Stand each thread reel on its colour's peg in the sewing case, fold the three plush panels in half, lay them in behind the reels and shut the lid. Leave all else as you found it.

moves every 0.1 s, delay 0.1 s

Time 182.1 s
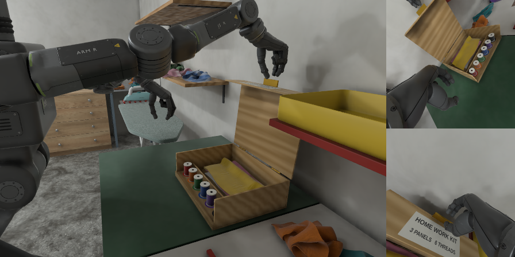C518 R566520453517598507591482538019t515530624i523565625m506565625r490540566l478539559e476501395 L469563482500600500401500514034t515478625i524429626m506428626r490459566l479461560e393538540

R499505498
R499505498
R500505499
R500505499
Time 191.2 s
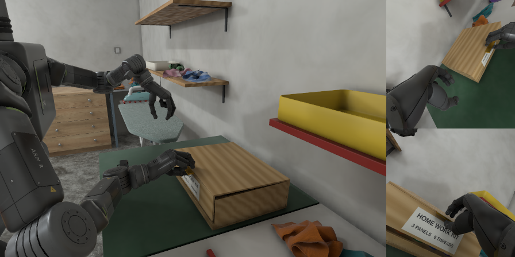C518 R496592424578553533549415520013t515533625i524561625m506561625r490540566l479539560e446571325 L469563482500600500401500514034t515478625i524429626m506428626r490459566l479461560e393538540

R499503500500500499500
R499503500501500499500
R499503499501500499500
R499502499500500499500
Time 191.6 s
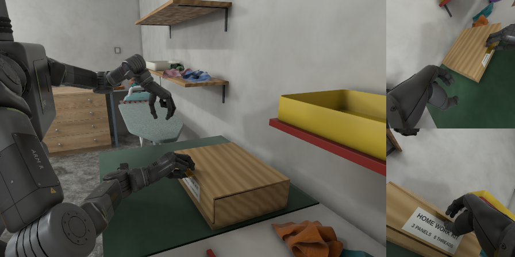C518 R496594424579552533548414520013t515532624i524561625m506561625r490540566l479539560e445572326 L469563482500600500401500514034t515478625i524429626m506428626r490459566l479461560e393538540

R499501500500500499500
R500501500
hold
Rt500501500
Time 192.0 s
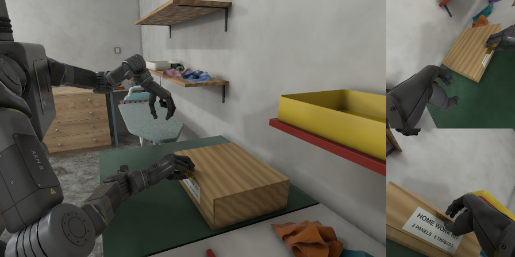C518 R496595424580550534546414519013t515533624i524561625m506561625r490540566l479539560e445572326 L469563482500600500401500514034t515478625i524429626m506428626r490459566l479461560e393538540

Rt500500501
hold
Rt500499500
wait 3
R489499495t500497500i500504500m500503500 L496498501t500502500i500498500m500498500
R480499490t500491500i500509500m500509500 L493497502t500508500i500492500m500492500
R474498487t500486500i500514500m500514500 L490496503t500513500i500487500m500487500
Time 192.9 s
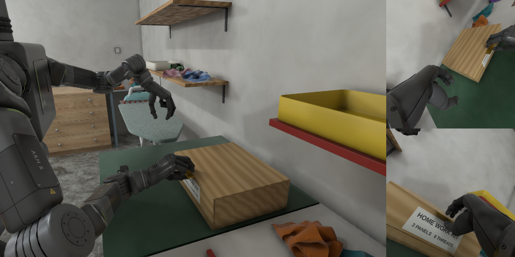C518 R495595423580550534546414519015t515532624i523562625m506562625r490540566l479539560e444572325 L469563482500600500401500514035t515478625i524428626m506428626r490459566l479461560e392538540

R477497487499500502500t500483500i500516500m500516500e495496488 L490496503t500517500i500484500m500484500
R485495489497500506500t500483500i500517500m500517500 L491496503t500518500i500483500m500483500
R494494490495499510500t500482500i500517500m500517500 L493497502t500518500i500483500m500483500
R499492489494499512500t500482500i500517500m500517500 L495497502t500516498i500487499m500484499
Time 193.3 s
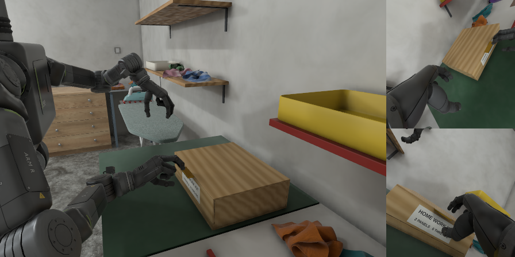C518 R486594419578554533550416521052t515513624i524581625m506581625r490540566l479539560e442571321 L465562483500600500401500514072t515496625i524410626m506410626r490459566l479461560e389537542

R500492488494499513500t500482499i500515500m500517500 L495498502i500491498
R502491487494499512500t500486498i500510500m500514500 L496498502
R503490486494499512500i500506500 L496498501
R505489485494499512500i500505499 L496498501
